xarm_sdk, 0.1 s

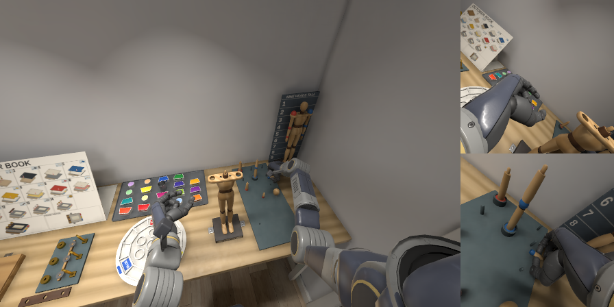R 637 -351 804, 5 4 -100, 100 4 5, 2, tips 18 34 106, 19 58 107, 6 43 70, -10 40 62, -21 40 56. L 428 49 1078, 72 -61 -34, -65 -76 0, 17, tips 15 -24 124, 15 -69 126, 6 -43 75, -10 -40 66, -22 -39 60. Base. Camera 113 -18 1526, 71 -16 -69, -21 -98 0
right.set_servo_cartesian([637.0, -351.0, 804.1, 177.0, -2.1, 92.5])
right.set_gripper_position(17)
right.move_thumb(18.4, 33.7, 105.5)
right.move_index(18.7, 57.9, 107.5)
right.move_middle(6.5, 43.5, 69.7)
right.move_ring(-9.5, 40.2, 61.9)
right.move_little(-20.8, 39.7, 55.8)
left.set_servo_cartesian([427.7, 49.4, 1077.6, -179.7, -70.1, -40.6])
left.set_gripper_position(149)
left.move_thumb(15.1, -24.4, 124.3)
left.move_index(15.4, -69.0, 125.7)
left.move_middle(6.4, -43.4, 74.7)
left.move_ring(-9.7, -40.5, 66.3)
left.move_little(-21.6, -39.0, 59.8)
base.move(0.0, 0.0, 0.0)

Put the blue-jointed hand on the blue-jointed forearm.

right.set_servo_cartesian([644.1, -354.4, 803.7, 177.1, -2.1, 91.3])
right.set_gripper_position(0)
right.move_thumb(17.5, 34.8, 105.3)
right.move_index(19.1, 55.3, 106.2)
right.move_middle(6.5, 43.5, 67.4)
right.move_ring(-9.6, 40.3, 60.8)
right.move_little(-20.7, 40.0, 54.6)
left.set_servo_cartesian([427.8, 49.3, 1077.6, -179.7, -70.1, -40.5])
left.set_gripper_position(150)
left.move_thumb(15.2, -24.4, 124.3)
left.move_index(15.3, -69.3, 125.7)
left.move_middle(6.4, -43.4, 74.8)
left.move_ring(-9.8, -40.5, 66.4)
left.move_little(-21.5, -39.0, 59.9)
